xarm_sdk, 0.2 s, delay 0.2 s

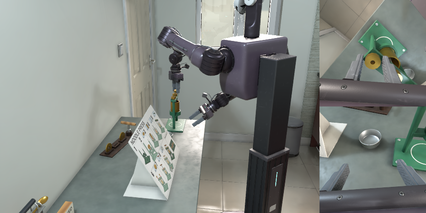R 340 124 103, 37 73 -57, 89 -45 0, 93. L 569 84 224, 0 0 -100, -100 9 0, 36. Base. Camera -939 1109 809, 80 -48 -36, -52 -85 -3
right.set_servo_cartesian([340.3, 124.5, 102.6, -179.8, -55.0, 63.3])
right.set_gripper_position(717)
left.set_servo_cartesian([569.3, 84.4, 224.5, 179.9, -0.2, -95.1])
left.set_gripper_position(278)
base.move(0.0, 0.0, 0.0)

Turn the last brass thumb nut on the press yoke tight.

right.set_servo_cartesian([340.1, 124.2, 102.7, -179.9, -55.0, 63.4])
left.set_servo_cartesian([569.4, 84.1, 225.1, 179.9, -0.2, -43.6])
base.move(-0.2, 0.2, 0.0)
